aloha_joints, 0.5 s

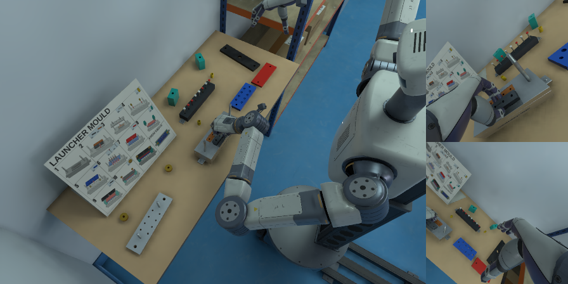R joints -5 127 31 119 107 -63 48, 461 -274 394, 0 0 -100, 100 0 0, 96, tips 15 -12 123, 21 106 124, 4 106 125, -13 107 122, -28 104 102. L joints 62 23 -83 112 19 -85 73, 529 -5 65, 18 3 -98, -97 19 -17, 17, tips 15 -31 124, 24 -62 125, 7 -62 126, -11 -42 56, -22 -42 51. Torso joints 666. Base. Camera 324 591 1045, 19 -48 -86, -93 -37 0
[1.086, 0.404, -1.446, 1.949, 0.332, -1.491, 1.275, 0.17, 0.015, -0.031, 0.124, 0.024, -0.062, 0.125, 0.007, -0.062, 0.126, -0.011, -0.042, 0.056, -0.022, -0.042, 0.051, -0.090, 2.218, 0.537, 2.083, 1.863, -1.095, 0.836, 1.00, 0.015, -0.012, 0.123, 0.021, 0.106, 0.124, 0.004, 0.106, 0.125, -0.013, 0.107, 0.122, -0.028, 0.104, 0.102, 0.666, 0.000, 0.000, 0.000]

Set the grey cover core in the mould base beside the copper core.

[1.092, 0.419, -1.432, 1.944, 0.393, -1.461, 1.280, 0.02, 0.015, -0.051, 0.118, 0.022, -0.054, 0.122, 0.006, -0.051, 0.121, -0.011, -0.043, 0.056, -0.021, -0.041, 0.052, -0.088, 2.217, 0.537, 2.084, 1.863, -1.096, 0.836, 1.00, 0.015, -0.012, 0.123, 0.021, 0.106, 0.124, 0.004, 0.106, 0.125, -0.013, 0.107, 0.122, -0.028, 0.104, 0.102, 0.666, 0.000, 0.000, 0.000]
